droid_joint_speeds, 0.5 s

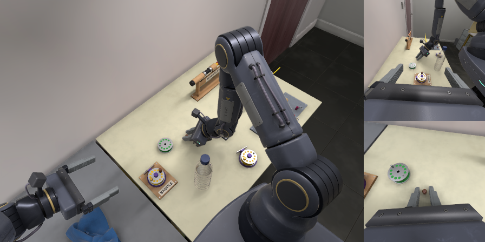R joints 12 61 -23 115 139 44 0, 479 -272 24, 62 22 -75, 33 -94 0, 24. L joints 7 41 -8 99 54 74 42, 457 87 277, -8 -93 -35, -100 8 2, 110. Torso joints 541. Base. Camera 122 108 882, 41 -40 -82, -73 -69 -2

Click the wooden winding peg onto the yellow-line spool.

[0.00, 0.00, 0.00, 0.00, 0.00, 0.00, 0.00, 1.00, 0.00, 0.00, 0.00, 0.00, 0.00, 0.00, 0.00, 0.00, 0.000, 0.000, 0.000, 0.000]
